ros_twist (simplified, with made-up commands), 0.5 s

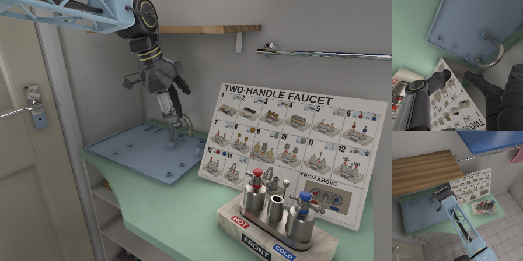R 741 57 1006, 33 -13 -94, 79 58 20, 29, tips 0 -27 176, 30 121 160, 0 25 178, -30 124 157. Camera 249 -393 1250, 72 56 -40, 61 -79 -1

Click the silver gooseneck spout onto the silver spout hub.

twist: {linear: {x: 0.093, y: 0.189, z: -0.047}, angular: {x: -0.32, y: -0.13, z: 0.47}}
gripper: {position: 0.029}
thumb: {thumb_x: 0.000, thumb_y: 0.000, thumb_z: 0.000}
index: {index_x: 0.000, index_y: 0.000, index_z: 0.000}
middle: {middle_x: 0.000, middle_y: 0.000, middle_z: 0.000}
ring: {ring_x: 0.000, ring_y: 0.000, ring_z: 0.000}
